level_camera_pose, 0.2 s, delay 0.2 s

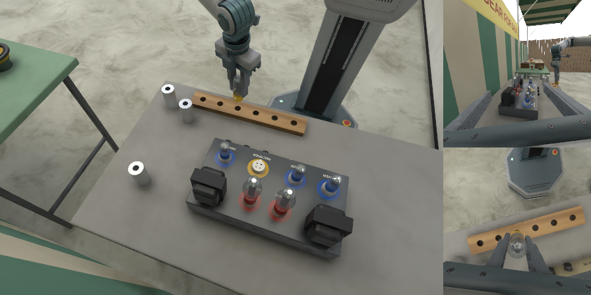R 44 590 587, 7 99 8, 72 0 -69, 37. L 509 448 178, -99 7 13, 12 -11 99, 128. Base. Camera 701, -2 85 53, 100 2 0
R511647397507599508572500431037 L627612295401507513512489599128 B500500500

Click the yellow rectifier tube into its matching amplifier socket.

R511647394506599509582500443000 L627612295401507512512489599128
